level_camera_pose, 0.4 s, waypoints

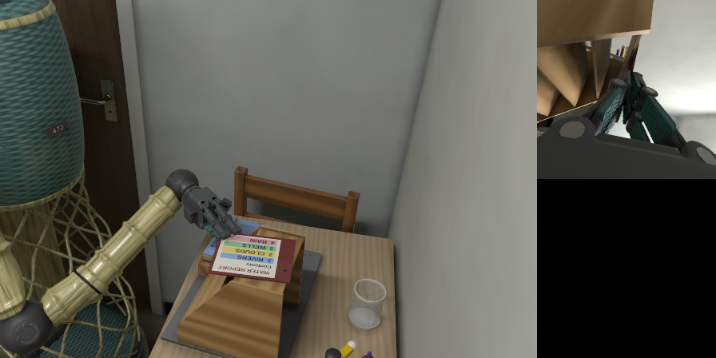R -57 734 892, 58 -1 -82, 0 -100 1, 3. Camera 974, 3 55 84, 100 -5 0
R486683473558499418500400501003

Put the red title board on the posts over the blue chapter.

R485680473558500419500400500000
